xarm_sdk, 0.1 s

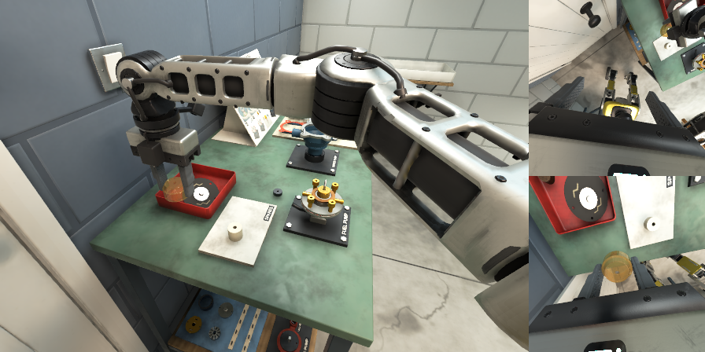R 538 -41 157, 0 0 -100, -70 -72 0, 49. L 380 136 457, 0 0 -100, 0 -100 0, 110. Base. Head -25 36. Camera 119 -37 460, 73 -34 -59, -42 -91 0
right.set_servo_cartesian([538.4, -40.7, 157.1, -180.0, -0.1, -44.2])
right.set_gripper_position(380)
left.set_servo_cartesian([380.4, 136.1, 457.2, 179.9, -0.1, 0.1])
left.set_gripper_position(850)
base.move(0.0, 0.0, 0.0)
head.move(-25.0, 36.0)

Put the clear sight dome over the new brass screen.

right.set_servo_cartesian([526.1, -91.1, 163.7, -180.2, 0.0, -44.3])
right.set_gripper_position(366)
left.set_servo_cartesian([380.3, 135.7, 457.4, 180.0, -0.1, 0.0])
base.move(-0.1, 0.0, 0.0)
